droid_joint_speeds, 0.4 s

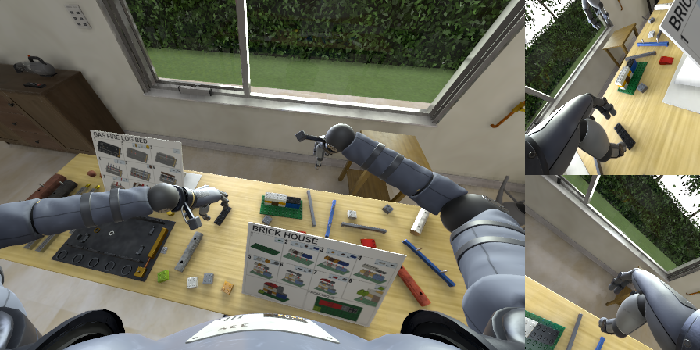R joints 55 40 -63 96 33 -77 62, 616 -212 245, 0 0 -100, 98 -19 0, 54, tips 15 12 124, 24 81 125, 7 81 126, -10 40 66, -22 40 59. L joints 62 61 -96 119 43 -37 31, 434 166 171, 0 0 -100, -71 70 0, 53, tips 15 -13 124, 23 -81 125, 6 -81 125, -10 -40 66, -21 -39 59. Torso joints 841. Base. Head 0 52. Camera 126 0 766, 62 0 -78, 0 -100 0

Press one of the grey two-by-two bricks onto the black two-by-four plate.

[0.00, 0.00, 0.00, -0.01, 0.00, 0.01, -0.01, 0.44, 0.000, 0.000, 0.000, 0.000, 0.000, 0.000, 0.000, 0.000, 0.000, 0.000, 0.000, 0.000, 0.000, 0.000, 0.000, 0.08, -0.13, -0.10, -0.13, 0.21, 0.11, -0.32, 0.44, 0.000, 0.000, 0.000, 0.000, 0.000, 0.000, 0.000, 0.000, 0.000, 0.000, 0.000, 0.000, 0.000, 0.000, 0.000, 0.000, 0.000, 0.000, 0.000, 0.00, 0.00]
